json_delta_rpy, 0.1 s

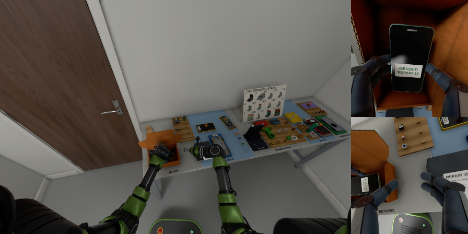R 564 -92 130, 55 23 -80, 16 -97 -17, 43, tips 0 -30 146, 12 30 147, -12 30 146. L 551 103 56, 13 0 -99, 97 20 12, 63, tips 0 39 145, 12 -41 146, -12 -41 147. Base. Camera 114 2 942, 67 2 -74, 3 -100 0

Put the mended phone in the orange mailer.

{"right": {"grip": 0.29, "thumb": {"thumb_x": 0.0, "thumb_y": 1.3, "thumb_z": -0.4}}, "left": {"position": {"x": 0.0, "y": -0.2, "z": -4.0}, "grip": 0.38}}
